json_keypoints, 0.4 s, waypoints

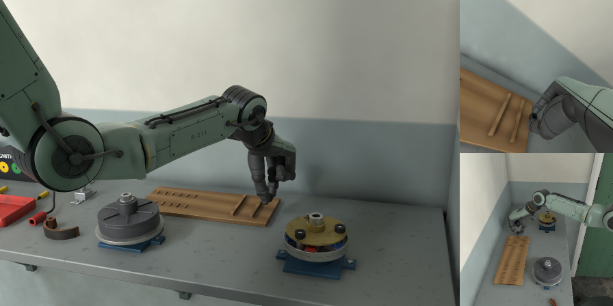R 603 -319 51, 3 -1 -100, 94 -34 3, 4, tips 20 39 148, 21 72 150, 8 52 85, -14 48 75. Base. Camera -351 -447 493, 92 20 -34, 20 -98 -5
{"arm": {"points": [599.3, -317.1, 171.4, 591.8, -314.5, 51.0, 614.4, -322.8, 51.8], "thumb": [19.6, 39.0, 148.4], "index": [21.3, 72.0, 150.0], "middle": [8.3, 52.3, 84.5], "ring": [-13.8, 48.4, 74.7]}, "base": [0.0, 0.0, 0.000]}

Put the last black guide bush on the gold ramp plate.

{"arm": {"points": [521.3, -366.6, 209.3, 516.0, -364.7, 89.0, 534.8, -371.5, 89.7], "thumb": [20.2, 45.3, 146.8], "index": [22.2, 65.5, 148.2], "middle": [8.3, 52.4, 79.1], "ring": [-13.8, 49.5, 70.7]}, "base": [0.1, 0.0, 0.000]}
